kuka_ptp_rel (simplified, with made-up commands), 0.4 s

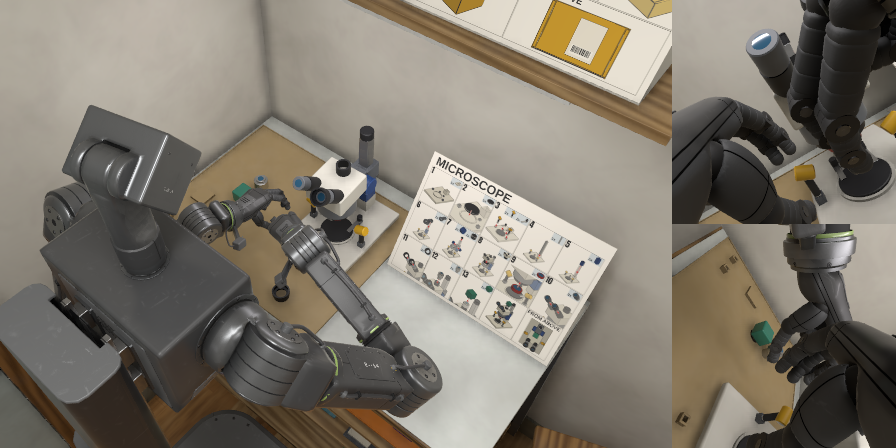R joints 40 28 -68 126 30 -62 -6, 391 61 174, 42 11 -90, 10 98 17, 53, tips 13 7 104, 20 72 106, 5 72 105, -8 33 56, -18 33 50. L joints -20 9 -10 136 -3 -47 21, 435 140 158, 50 -21 -84, -86 -5 -51, 38, tips 12 -14 105, 20 -65 105, 5 -65 105, -8 -34 55, -18 -32 50. Torso joints 775. Base. Camera -182 -554 1278, 47 40 -78, 64 -76 0

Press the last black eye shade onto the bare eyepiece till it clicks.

R: PTP_REL {A1 2.82, A2 -4.10, A3 -6.70, A4 -16.00, A5 23.71, A6 1.19, A7 -16.93}
R: GRIP(52.2)
L: PTP_REL {A1 2.75, A2 14.82, A3 10.16, A4 3.35, A5 28.74, A6 -14.47, A7 2.80}
L: GRIP(38.6)
